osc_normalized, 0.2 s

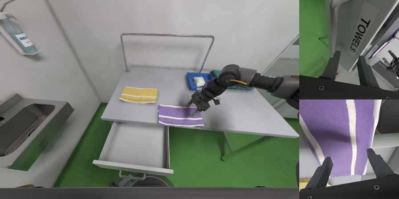R 513 -258 885, -3 37 -93, -100 -8 0, 70. L 169 99 762, 61 -64 -46, 56 -6 83, 35. Base. Head 0 47. Camera 129 0 1403, 68 0 -73, 0 -100 0

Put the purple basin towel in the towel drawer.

[0.000, 0.000, 0.000, 0.000, 0.000, 0.000, -0.27, 0.095, -0.066, 0.176, -0.081, -0.107, -0.116, 0.37, 0.000, 0.000, 0.000, 0.000, 0.000]
